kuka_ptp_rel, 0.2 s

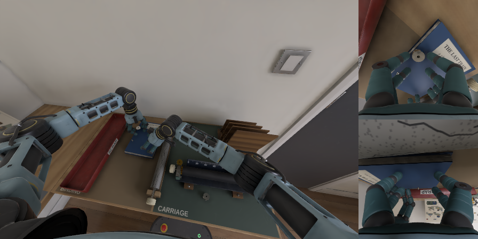R joints 52 -5 -71 71 57 -61 -109, 437 219 45, 7 59 -81, -99 11 0, 60, tips 19 -38 131, 19 38 131, -19 38 131, -19 -38 131. L joints 66 51 -75 80 80 -85 157, 514 305 38, -6 -5 -100, 64 -77 0, 32, tips 18 24 131, 19 -24 131, -19 -23 131, -19 23 131. Torso joints 685. Base. Camera 130 14 585, 67 11 -74, 16 -99 0

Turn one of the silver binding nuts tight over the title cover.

R: GRIP(65.3)
L: GRIP(25.7)
L: SET_thumb({thumb_x 0.0, thumb_y -4.9, thumb_z 0.0})
L: SET_index({index_x 0.0, index_y 4.6, index_z 0.1})
L: SET_middle({middle_x 0.0, middle_y 4.7, middle_z -0.1})
L: SET_ring({ring_x 0.0, ring_y -4.3, ring_z 0.9})
